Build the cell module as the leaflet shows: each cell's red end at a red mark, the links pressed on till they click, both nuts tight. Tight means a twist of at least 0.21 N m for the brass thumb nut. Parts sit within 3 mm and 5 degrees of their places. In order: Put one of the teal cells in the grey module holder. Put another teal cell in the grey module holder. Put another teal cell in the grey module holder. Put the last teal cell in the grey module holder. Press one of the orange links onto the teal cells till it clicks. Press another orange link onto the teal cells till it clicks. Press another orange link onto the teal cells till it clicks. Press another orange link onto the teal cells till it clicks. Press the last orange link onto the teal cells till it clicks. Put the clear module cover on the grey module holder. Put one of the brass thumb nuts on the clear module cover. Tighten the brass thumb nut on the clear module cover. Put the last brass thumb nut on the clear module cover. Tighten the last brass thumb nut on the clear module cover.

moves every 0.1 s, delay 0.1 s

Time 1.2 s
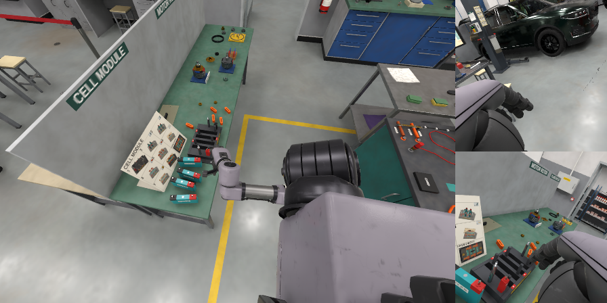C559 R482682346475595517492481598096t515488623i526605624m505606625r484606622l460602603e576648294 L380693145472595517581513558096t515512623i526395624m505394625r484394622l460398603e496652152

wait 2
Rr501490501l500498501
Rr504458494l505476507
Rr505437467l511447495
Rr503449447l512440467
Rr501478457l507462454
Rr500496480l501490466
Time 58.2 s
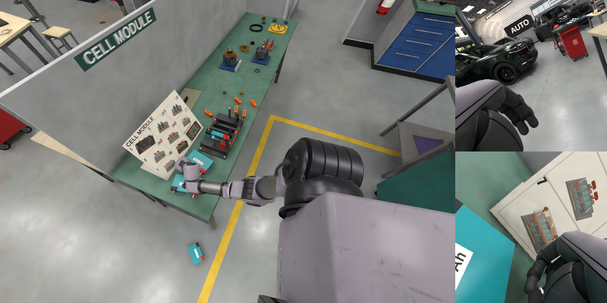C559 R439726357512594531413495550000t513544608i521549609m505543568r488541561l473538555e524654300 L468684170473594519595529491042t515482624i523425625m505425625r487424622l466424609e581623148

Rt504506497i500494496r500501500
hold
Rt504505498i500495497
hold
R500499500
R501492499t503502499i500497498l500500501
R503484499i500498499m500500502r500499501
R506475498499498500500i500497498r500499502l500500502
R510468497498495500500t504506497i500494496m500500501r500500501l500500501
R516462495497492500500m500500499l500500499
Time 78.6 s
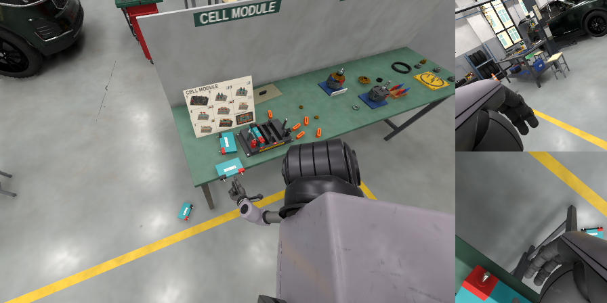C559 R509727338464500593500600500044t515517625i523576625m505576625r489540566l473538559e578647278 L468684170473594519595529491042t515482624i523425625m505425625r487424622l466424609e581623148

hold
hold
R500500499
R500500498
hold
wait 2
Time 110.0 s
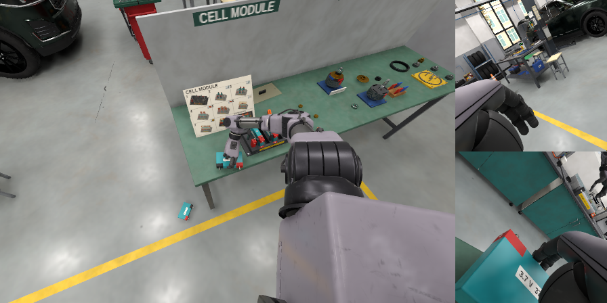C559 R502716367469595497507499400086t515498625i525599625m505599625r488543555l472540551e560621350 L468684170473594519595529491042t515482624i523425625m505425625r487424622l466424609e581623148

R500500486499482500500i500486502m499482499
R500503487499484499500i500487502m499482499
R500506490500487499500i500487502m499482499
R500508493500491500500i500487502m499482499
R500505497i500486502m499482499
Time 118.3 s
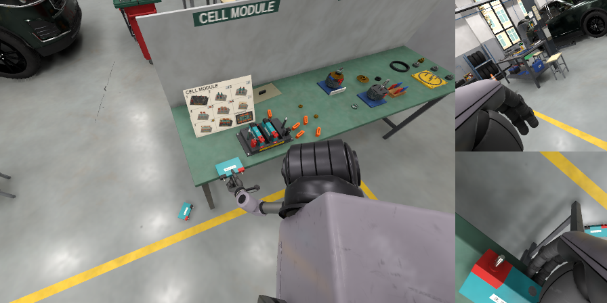C559 R506726349462500593500600500043t515518625i523576626m505576625r489540566l473538560e576648286 L468684170473594519595529491042t515482624i523425625m505425625r487424622l466424609e581623148

Rt500509500i499491500m500492500
Rt500511500i499490500m500490500
Rt500504500i499494500m500495500
Rt500504500i500499500m500500499
Rt500505498i500494498m500496498l500500499
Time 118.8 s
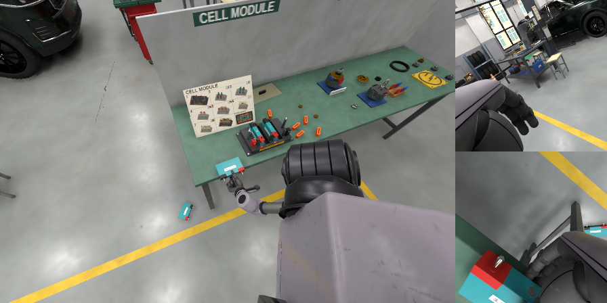C559 R506727349462500593500600500025t515528625i522568626m505568626r489540566l473538560e576648286 L468684170473594519595529491042t515482624i523425625m505425625r487424622l466424609e581623148

Rt501517495i499488497m500490497r500500497l500500497
Rt503526490i499482495m500485495
Rt503528489i498481494m500484494r500500497l500500497
Rt503528489m500484494r500500497l500500498
Rl500500498
Rr500500497l500500498
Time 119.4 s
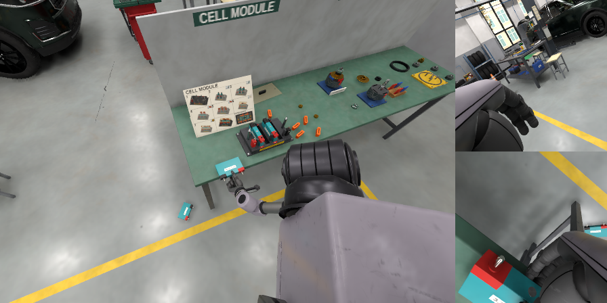C559 R506727349462500593500600500021t515531624i522567626m505567625r489540562l473538556e576648286 L468684170473594519595529491042t515482624i523425625m505425625r487424622l466424609e581623148

Rt503526489i499483494m500485494r500501497l500500498
Rt503525490m500486494l500501498
Rt503524491i499484495r500501497l500501498
Rr500501498l500501498
Rr500501498
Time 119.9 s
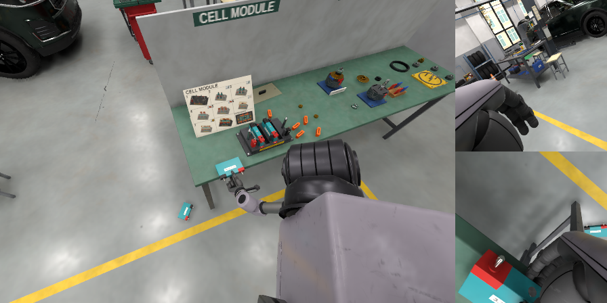C559 R506727349462500593500600500021t515531624i522567626m505567625r488541558l473539553e576648286 L468684170473594519595529491042t515482624i523425625m505425625r487424622l466424609e581623148

hold
Rr500501499l500501499
R500499500499500500500
R500496500496500498500
R499492501493500497500
R499490502491500497500
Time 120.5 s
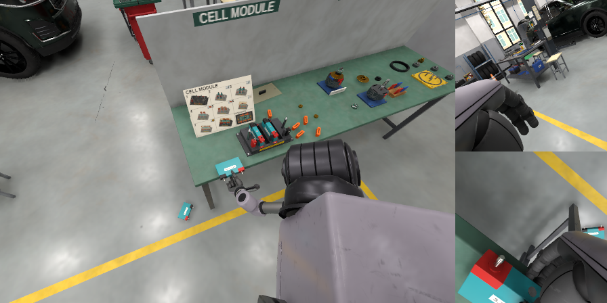C559 R506726349462505592502600496021t515531624i522567626m505567625r488543556l472540551e577648286 L468684170473594519595529491042t515482624i523425625m505425625r487424622l466424609e581623148

R499490503491500496500
R499490503491500496500
R499489503490500496500
R498488504490500496500
R498488505489500495500
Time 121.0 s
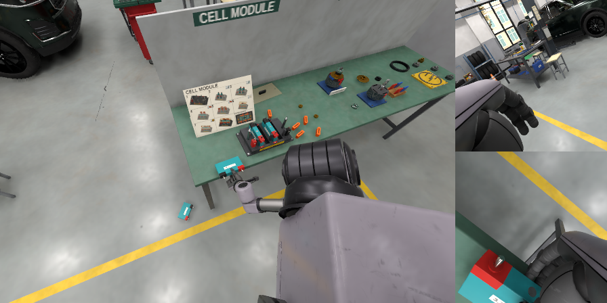C559 R505721350463524590509597478021t515531624i522567626m505567625r488543556l472540551e581646286 L468684170473594519595529491042t515482624i523425625m505425625r487424622l466424609e581623148

R497488505489501495500
R497488506488501495500
R497488507487500495500
R497487509486500494500
R496487509486500494500
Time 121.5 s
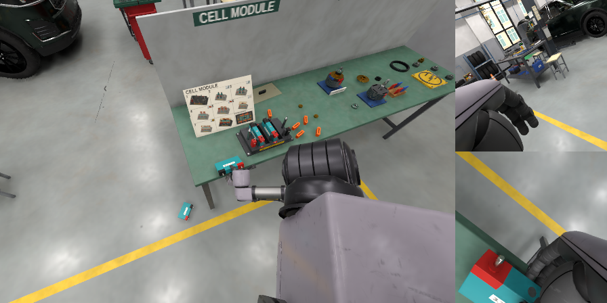C559 R504717352466547581518588456021t515531624i522567626m505567625r488543556l472540551e582644296 L468684170473594519595529491042t515482624i523425625m505425625r487424622l466424609e581623148

R496488510486500494500
R496489511486501494500
R495489512486501494500
R495489511487500494500
R495489512487500494500
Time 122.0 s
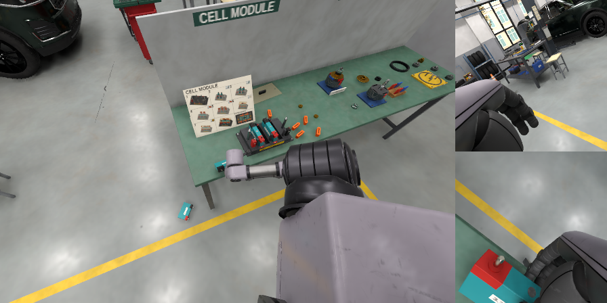C559 R502712356472570566527571435021t515531624i522567626m505567625r488543556l472540551e580638318 L468684170473594519595529491042t515482624i523425625m505425625r487424622l466424609e581623148

R496490513487501494500
R495489514486501494500
R495488514486501494500
R494487515486501494500
R494487516485501493500t504523492m500487495
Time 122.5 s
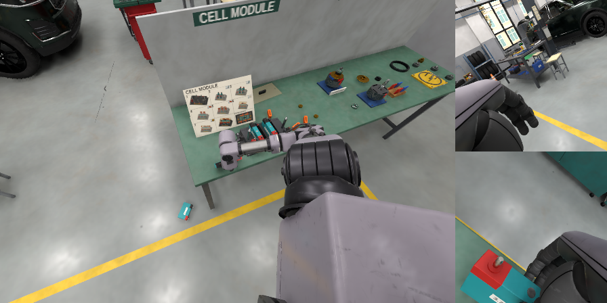C559 R501708361481587545534549420022t515530624i522567626m505567625r488543556l472540551e572627339 L468684170473594519595529491042t515482624i523425625m505425625r487424622l466424609e581623148

R494485517484500493500
R493484518484500493500
R493484518484501493500
R493484517484501493500t502524491i499485495m500488495
R494485516485500493500i499486496
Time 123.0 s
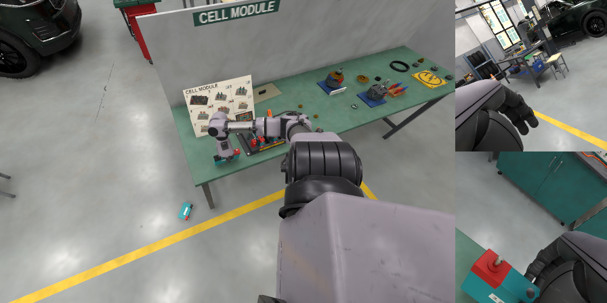C559 R498702368493598517537518409022t516529624i522566626m505566625r488543556l472540551e558622349 L468684170473594519595529491042t515482624i523425625m505425625r487424622l466424609e581623148

R495488513488500494500t502523492m500489496
R496491508491500496500
R498494504
R499496502499500499500
Rt502521493i499487496
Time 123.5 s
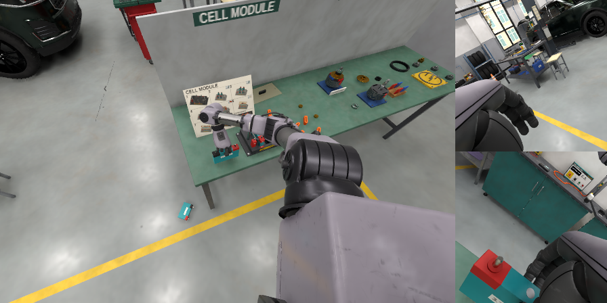C559 R496698372500600500538500408022t516529624i522566626m505566625r488543556l472540551e545625349 L468684170473594519595529491042t515482624i523425625m505425625r487424622l466424609e581623148

Rm500490496
R499496501t502520493
R500487502i499488496
R500475502
R500465502
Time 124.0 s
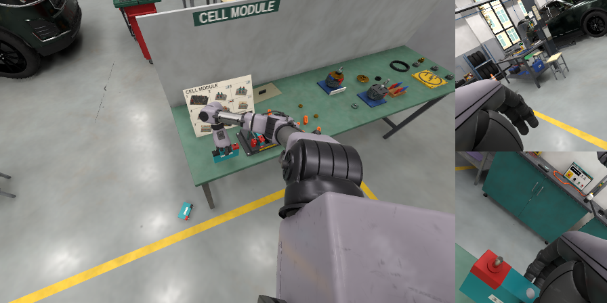C559 R496695372500600500538500408022t516529624i522566626m505566625r488543556l472540551e545624350 L468684169473594519595529491042t515482624i523425625m505425625r487424622l466424609e581623148

R500460501t502522492i499487496
R500465500
R500473500t502523492m500489495
R500484500
hold
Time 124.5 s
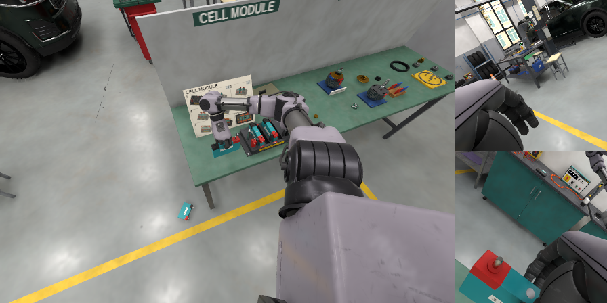C559 R496680372500600501538500408022t515529624i522566626m505566625r488543556l472540551e552609359 L468684170473594519595529491042t515482624i523425625m505425625r487424622l466424609e581623148

hold
hold
R499498501 B500500498
B502500492
B506501484
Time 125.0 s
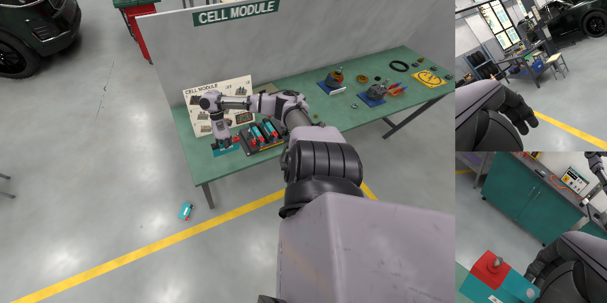C559 R496679372500600500538500408022t515529624i522566626m505566625r488543556l472540551e551608359 L468684170473594519595529491042t515482624i523425625m505425625r487424622l466424609e581623148

B510503475
Rt502524492 B513504466
B516504457
B519505449
B521505444
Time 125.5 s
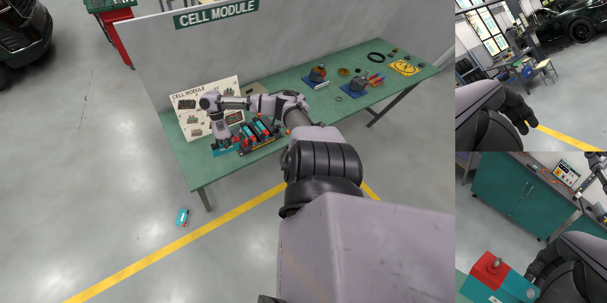C559 R496679372500600500538500408022t515529624i522566626m505566625r488543556l472540551e550608360 L468684169473594519595529491042t515482624i523425625m505425625r487424622l466424609e583623149

B523506438
B526506431
Rt503523492 B528506427
B529506422
B530507420
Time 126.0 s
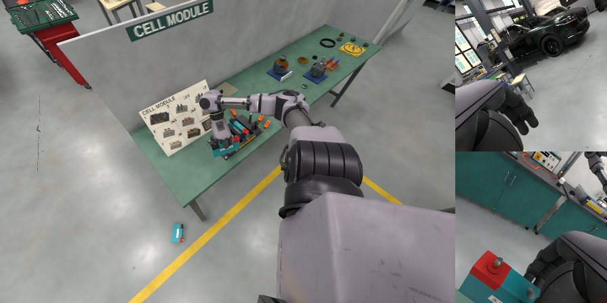C559 R496679372500600500538500408022t515529624i522566626m505566625r488543556l472540551e550608360 L468684169473594519595529491042t515482624i523425625m505425625r487424622l466424609e585623150

B532507415
B532507414
B532507414
B531507417
B532507416
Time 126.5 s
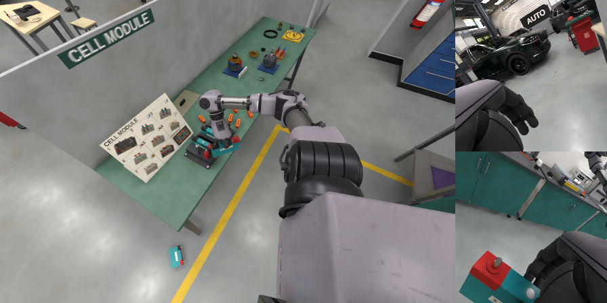C559 R496679372500600500538500408022t515529624i522566626m505566625r488543556l472540551e549608360 L468684170474595519595528491042t515482624i523425625m505425625r487424622l466424609e585623150

B530506420
B529506424
B528506426
B526506431
B523506438
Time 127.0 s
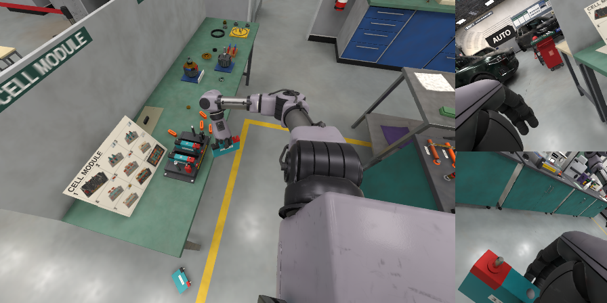C559 R496679372500600500538500408022t515529624i522566626m505566625r488543556l472540551e550608360 L468684169473595519595529491042t515482624i523425625m505425625r487424622l466424609e584623150

B520505444
B518504452
B515504460
B512504467
B509503476
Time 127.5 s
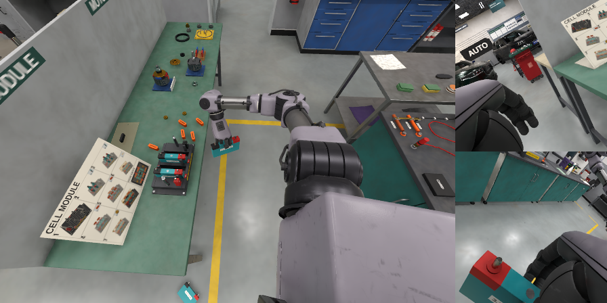C559 R496679372500600500538500408022t515529624i522566626m505566625r488543556l472540551e551608360 L468684170473594519595529491042t515482624i523425625m505425625r487424622l466424609e583623149

B506501484
hold
hold
hold
hold
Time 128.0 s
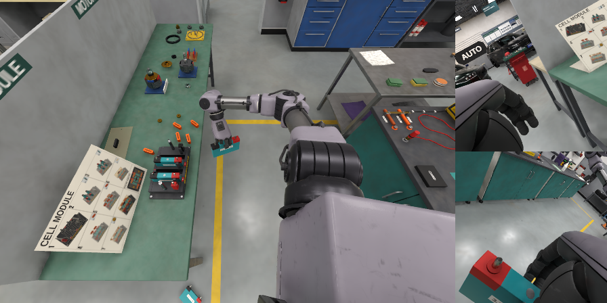C559 R496679372500600500538500408022t515529624i522566626m505566625r488543556l472540551e551608359 L468684170473594519595529491042t515482624i523425625m505425625r487424622l466424609e581623148

hold
hold
hold
R495497501500504500500
R489496502500509500500
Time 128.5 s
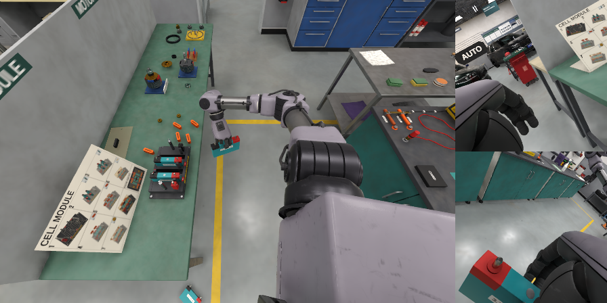C559 R496679372500600500538500407022t515529624i522566626m505566625r488543556l472540551e551608359 L468684169473594519595529491042t515482624i523425625m505425625r487424622l466424609e581623148

R483495502500514500500
R480495502500518500500
R479495502500519501500
R479495503501519501500
R479495503501520500500
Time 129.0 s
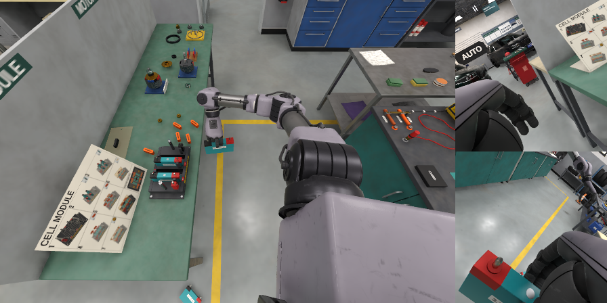C559 R487678372500600500510500401022t515529624i522566626m505566625r488543556l472540551e548610359 L468684169473594519595529491042t515482624i523425625m505425625r487424622l466424609e581623148

R478495502500520500500
R478495502500519501500
R479495502501519501500
R479495502501519501500
R479495502500519501500
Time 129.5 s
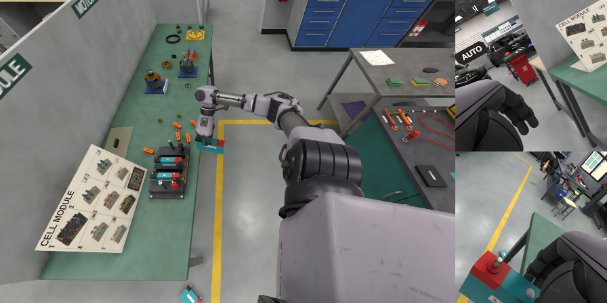C559 R476677373500600501474501403022t515529624i522566626m505566625r488543556l472540551e546611359 L468684170473594519595529491042t515482624i523425625m505425625r487424622l466424609e581623148

R480495501500519500500
R480495501500519500500
R480495501501520501500
R480495500501520501500
R481495500500519500500
